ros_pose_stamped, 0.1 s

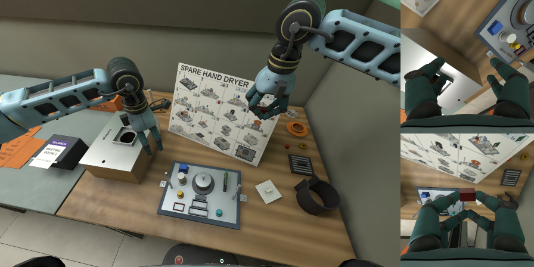R 462 -173 1084, 1 -1 -100, -11 -99 1, 20, tips 19 -17 129, 19 19 131, -19 5 125, -19 -4 125. L 443 168 982, -1 0 -100, -86 -50 1, 78, tips 19 48 131, 19 -47 131, -19 -48 131, -19 48 131. Base. Camera 131 0 1394, 63 0 -78, 1 -100 0
right_pose: {position: {x: 0.4618, y: -0.1728, z: 1.0844}, orientation: {x: 0.998, y: -0.055, z: 0.008, w: 0.004}}
right_gripper: {position: 0.0200}
right_thumb: {thumb_x: 0.0186, thumb_y: -0.0168, thumb_z: 0.1294}
right_index: {index_x: 0.0186, index_y: 0.0195, index_z: 0.1313}
right_middle: {middle_x: -0.0186, middle_y: 0.0047, middle_z: 0.1255}
right_ring: {ring_x: -0.0186, ring_y: -0.0042, ring_z: 0.1251}
left_pose: {position: {x: 0.4428, y: 0.1684, z: 0.9816}, orientation: {x: 0.867, y: -0.498, z: -0.005, w: 0.000}}
left_gripper: {position: 0.0784}
left_thumb: {thumb_x: 0.0186, thumb_y: 0.0476, thumb_z: 0.1313}
left_index: {index_x: 0.0186, index_y: -0.0471, index_z: 0.1312}
left_middle: {middle_x: -0.0186, middle_y: -0.0476, middle_z: 0.1311}
left_ring: {ring_x: -0.0186, ring_y: 0.0476, ring_z: 0.1314}
base: {forward: 0.0000, left: 0.0000, turn_left: 0.000}

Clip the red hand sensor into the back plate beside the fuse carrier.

right_pose: {position: {x: 0.4123, y: -0.1151, z: 1.0439}, orientation: {x: 0.998, y: -0.060, z: -0.002, w: 0.001}}
right_gripper: {position: 0.0054}
right_thumb: {thumb_x: 0.0186, thumb_y: 0.0213, thumb_z: 0.1044}
right_index: {index_x: 0.0186, index_y: -0.0334, index_z: 0.0793}
right_middle: {middle_x: -0.0186, middle_y: -0.0322, middle_z: 0.0885}
right_ring: {ring_x: -0.0186, ring_y: 0.0328, ring_z: 0.0889}
left_gripper: {position: 0.0791}
left_thumb: {thumb_x: 0.0186, thumb_y: 0.0480, thumb_z: 0.1311}
left_index: {index_x: 0.0186, index_y: -0.0474, index_z: 0.1312}
left_middle: {middle_x: -0.0186, middle_y: -0.0479, middle_z: 0.1311}
left_ring: {ring_x: -0.0186, ring_y: 0.0480, ring_z: 0.1314}
base: {forward: 0.0000, left: 0.0002, turn_left: 0.000}
